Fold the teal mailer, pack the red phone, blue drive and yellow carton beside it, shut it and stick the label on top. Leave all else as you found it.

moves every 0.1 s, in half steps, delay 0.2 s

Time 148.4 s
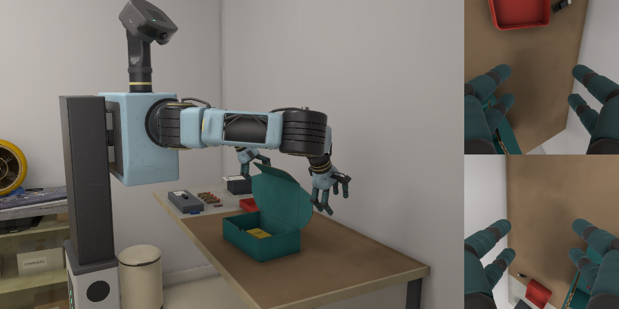C509 R576585536536586536431551449063t519460631i519540631m481540631r481460631e535521443 L526585625550586512579449533063t519540631i519460631m481460631r481539631e423539632

hold
hold
hold
hold
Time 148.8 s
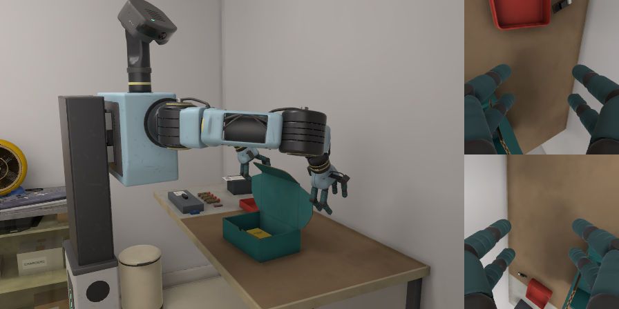C509 R576585536536586536431551449063t519460631i519540631m481540631r481460631e535521444 L526585625550586512579449533063t519540631i519460631m481460631r481539631e423539632

L494498498
R496500499
hold
R497500501 L496500499
hold
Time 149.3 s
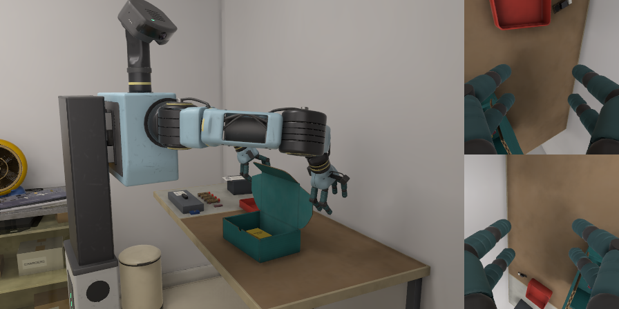C509 R576585537536586536431551449063t519460631i519540631m481540631r481460631e535521444 L526585625550586512579449533063t519540631i519460631m481460631r481539631e423539632

hold
hold
R499496510500498500500 L498496493500498500500
R500494519500496500500 L499494485500496500500
R492494516 L494494479
